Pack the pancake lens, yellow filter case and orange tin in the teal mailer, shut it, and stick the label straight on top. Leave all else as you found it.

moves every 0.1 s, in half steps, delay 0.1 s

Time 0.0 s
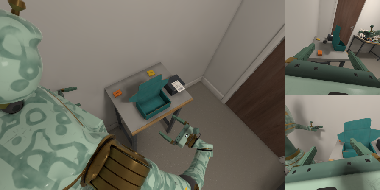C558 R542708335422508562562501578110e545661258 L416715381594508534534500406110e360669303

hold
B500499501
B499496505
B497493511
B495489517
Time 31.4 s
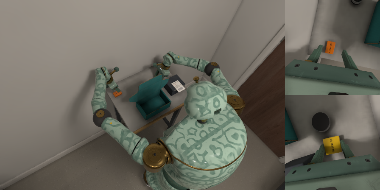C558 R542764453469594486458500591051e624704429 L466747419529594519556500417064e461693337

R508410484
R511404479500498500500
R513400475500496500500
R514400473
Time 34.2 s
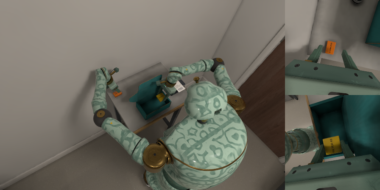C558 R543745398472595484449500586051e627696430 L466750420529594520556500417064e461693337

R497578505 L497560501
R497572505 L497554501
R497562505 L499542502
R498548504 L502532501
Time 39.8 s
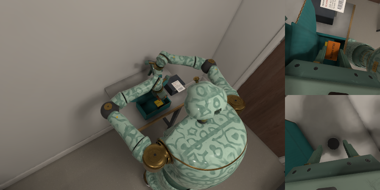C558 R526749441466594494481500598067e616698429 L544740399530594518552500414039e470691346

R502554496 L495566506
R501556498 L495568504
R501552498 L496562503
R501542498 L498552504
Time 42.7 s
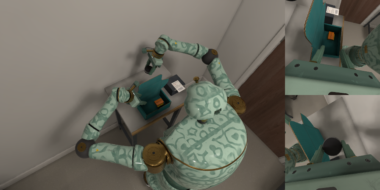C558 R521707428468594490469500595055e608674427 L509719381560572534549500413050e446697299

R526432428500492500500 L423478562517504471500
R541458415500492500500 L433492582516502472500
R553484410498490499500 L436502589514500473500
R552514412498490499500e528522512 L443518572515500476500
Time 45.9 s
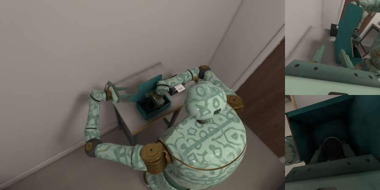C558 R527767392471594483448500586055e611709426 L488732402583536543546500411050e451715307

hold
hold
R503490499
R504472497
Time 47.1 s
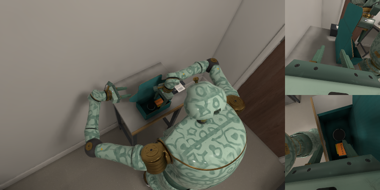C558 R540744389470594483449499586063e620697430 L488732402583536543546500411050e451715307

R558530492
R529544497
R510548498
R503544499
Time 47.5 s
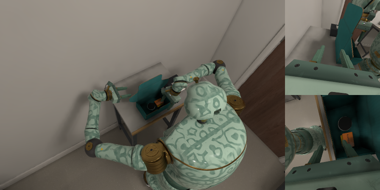C558 R550751387470594483448500586063e631700430 L488732402583536543546500411050e451715306

R500528500
R501512498
hold
hold
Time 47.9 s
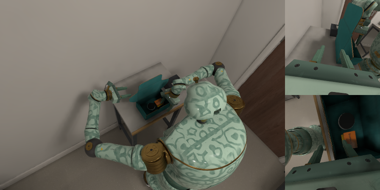C558 R550757387471594483448500586063e632704429 L488732402583536543546500411050e451715307

hold
R500500500500500500460
R500500500500500500460
R500498500500500500460
R501498498500500500475
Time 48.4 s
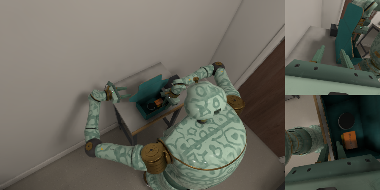C558 R550757387471594483448500586016e632704429 L488732402583536543546500411050e451715307

hold
hold
L504498488
L509498473
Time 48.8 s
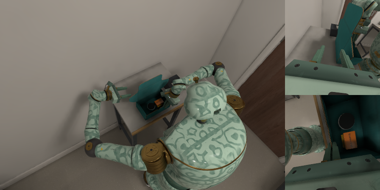C558 R550757387471594483448500586003e632704429 L488732402583536543546500411050e451715307

L517498462e493494461
Re504506497 L526500457
L538500461
L548500473
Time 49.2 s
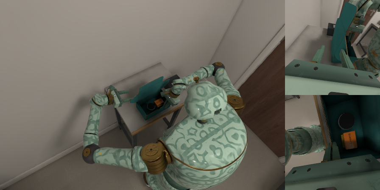C558 R550757387471594482448500585003e632705428 L494732393583536543546500411050e449714297

L551498488
L554498501
R500500500 L553498511
L547498517
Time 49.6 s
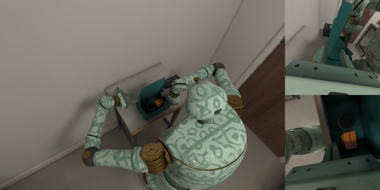C558 R550756387470594482448500586003e632705428 L503732392583536543546500411050e449715296

L541496521
L536496521
L528496516
hold
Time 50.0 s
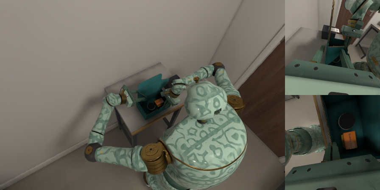C558 R550757387471594483449500586003e632705429 L512731396583536542546500411051e451717303

hold
hold
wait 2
L500502500
hold
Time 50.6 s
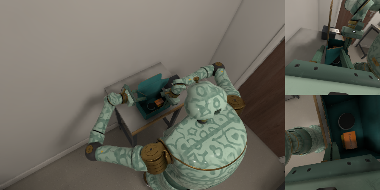C558 R550757387471594483449500586003e632705428 L512731396583536543546500411051e451717303

hold
hold
R501500498500500500510 L495498509500500500460
R500496500500500500507 L491498518500500500460
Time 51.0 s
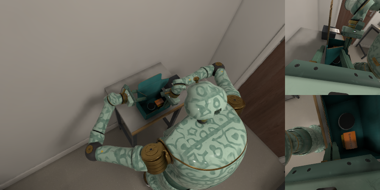C558 R550757387471594483449500586003e632705429 L512732397583536543546500411050e451717303

R500480500 L492500516500500500466
R502458501499498502500
R512442515497500505500
R527438534495504509500
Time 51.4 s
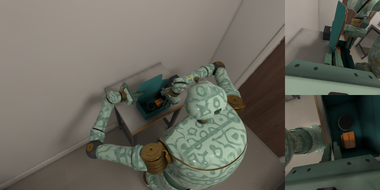C558 R551751388470594482448500586009e634701429 L511731399583536542546500411007e452717305

R542450558493506514500
R553464572491508518500
R556470578490510520500
R556472583489510521500
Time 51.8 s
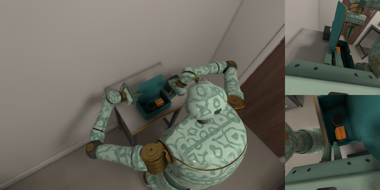C558 R559741399461590479452499588009e651698426 L511731399583536543546500411007e452717305

R546472586489508521500
R533470593490508520500
R503472596491508518500
R475474597494508517500
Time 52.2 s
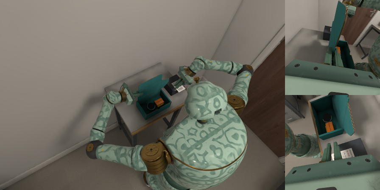C558 R569735418446581476458499591009e670696417 L511731399583536543546500411007e452717305

R450478589494508515500
R436482573494506512500
R427490528495504509500
R430498480
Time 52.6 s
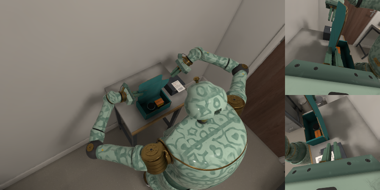C558 R559730438435572474463500593009e658699422 L511731399583536543546500411007e452717305

R446504452501502503500e471504512
R467504445
R500502448
R524500454
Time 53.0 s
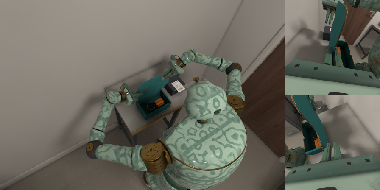C558 R549731430434571475464500593009e655700424 L511731399583536543546500411007e452718305

R526500453
R515500449
R499500445
R485500445
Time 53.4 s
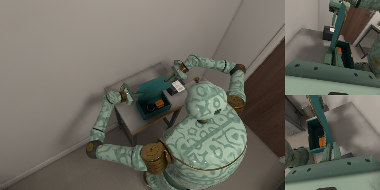C558 R553731420433570476465499594008e661700421 L511731399584536542545500411008e452718305

R473500452498498499500
R472500463 L499500502502496501500
R483504471 L502500496509496505500
R497506480 L509500491515498510500
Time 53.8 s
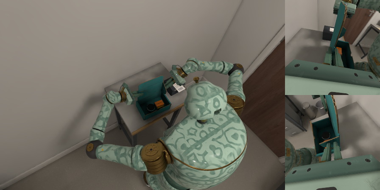C558 R548731410434571475464500593009e657701423 L510731399583536543545501411007e451718304

R506508483 L512502486520498513500
R508512484 L513504484526500515500
R509516482 L514504482529500517500
R509520482 L514506482529500517500
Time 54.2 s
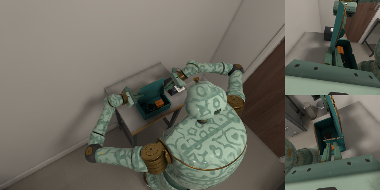C558 R550733407434570475464500593009e658701422 L512732396580536548545517412007e451718300

R508522484 L515508483531500518500
R508524484 L515510483532500521500
R508526484 L515512483532500521500
R507524486 L513514484533500519500
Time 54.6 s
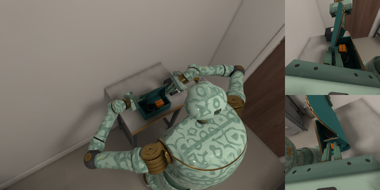C558 R552737403434570475464500593009e661703421 L514733392575535557541543419007e451720293

R505524489 L512514486529500517500e502502474
R504522493 L510512489527500518500
R504520493 L509512491524500515500
R503518495 L508510493519500512500
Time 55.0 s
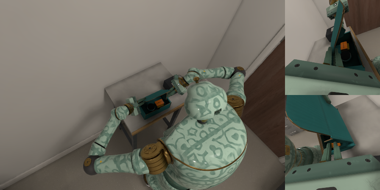C558 R553742401434570475464500593009e662705420 L516736389570531564534564431007e451720287

L506506496510500507500
hold
R500500500
hold
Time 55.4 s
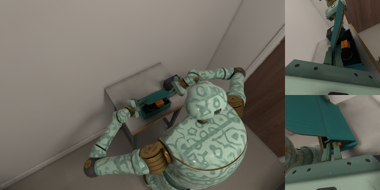C558 R554744400434571475464500593009e662706419 L517737388569529567531571437007e452721285

R502498501500500500540
R516492508500500500540
R531486518500500500540
R544474525504500497540
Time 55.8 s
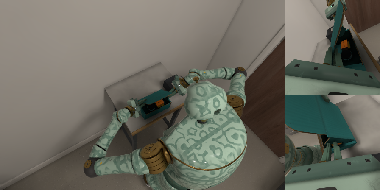C558 R556743402434571475464500593009e664705419 L517737388569529567531571437007e452721285

R543460526507500495540
R522438523516498486540
R499422515524498476526
R480414508528498472500e423446548
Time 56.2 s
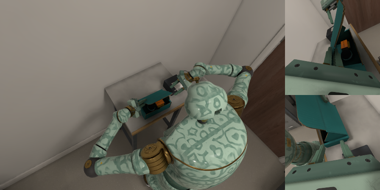C558 R562733407440577481463495593052e669698417 L517737388569529567531571437007e452721285

R468418501531498471500e402430551 L498500499
R446444483527498473500e372436547
R423474467525498477500
R411494459522498480500
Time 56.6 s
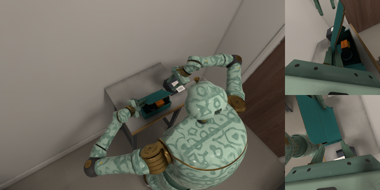C558 R553718405457590497460484590052e648686427 L517737388569529567531571437007e452721285

R411502454521500481500
R409504453521498481500
R415504452520498483500
R443510448515498488500
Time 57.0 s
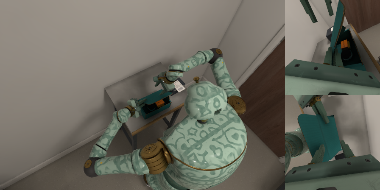C558 R533719396471595511456477587052e615675428 L517737388569529567531571437007e452721285

R476518447508500493500
R500534455
R511550465500498500500 L500498500502500501500
R507562486
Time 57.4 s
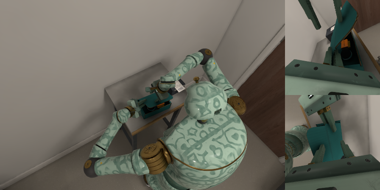C558 R529724386476596517455474585051e598671423 L517738388569530566530571437008e452721285

R499566506
R489556526
R485542533 L501492498
R491530522503500504500 L505496496506502501500
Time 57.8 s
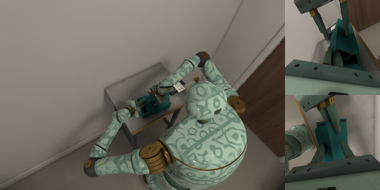C558 R527735388476596516454474585052e597678424 L517738388568530567529572437008e452721285

R499522506504500505500 L508504493513504505500
R504520497506500505500 L510508489520506510500
R503520495508500506500 L509512487521508511500
R503522495509500505500 L509514487523508512500
